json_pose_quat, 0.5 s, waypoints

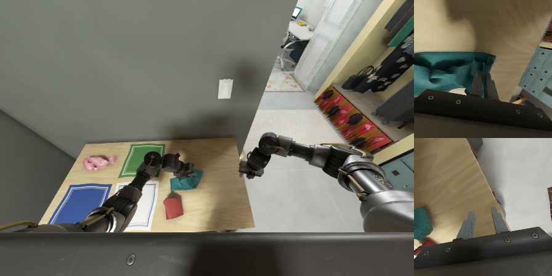R 428 -211 903, 2 7 -100, -21 -98 -7, 36. L 458 78 847, 8 -49 -87, 6 -86 50, 7. Base. Head 0 52. Camera 125 1 1632, 61 0 -79, 0 -100 0
{"right": {"position": [0.428, -0.211, 0.903], "rotation": [0.037, -0.994, 0.105, -0.005], "gripper": 0.036}, "left": {"position": [0.458, 0.078, 0.847], "rotation": [0.257, 0.965, 0.040, 0.030], "gripper": 0.007}, "base": [0.000, 0.000, 0.000], "head": [0.000, 0.909]}

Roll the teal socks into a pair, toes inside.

{"left": {"position": [0.453, 0.108, 0.826], "rotation": [0.359, 0.924, 0.119, 0.051], "gripper": 0.004}}
